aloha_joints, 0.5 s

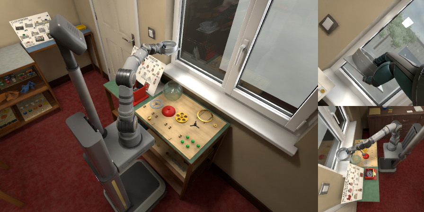R joints -43 13 -10 87 -64 26 73, 583 266 1232, 55 7 -83, 83 11 55, 15, tips 12 22 104, 18 49 106, 3 50 105. Torso joints 586. Base. Camera -232 -569 1920, 46 49 -74, 73 -68 0
[-0.749, 0.233, -0.181, 1.525, -1.114, 0.446, 1.274, 0.19, 0.012, 0.022, 0.104, 0.018, 0.049, 0.106, 0.003, 0.050, 0.105, 0.586, 0.000, 0.000, 0.000]

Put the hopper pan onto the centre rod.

[-1.059, 0.279, -0.089, 1.516, -1.307, 0.807, 1.577, 0.00, 0.016, 0.042, 0.098, 0.017, 0.036, 0.101, 0.003, 0.041, 0.100, 0.586, 0.000, 0.000, 0.000]
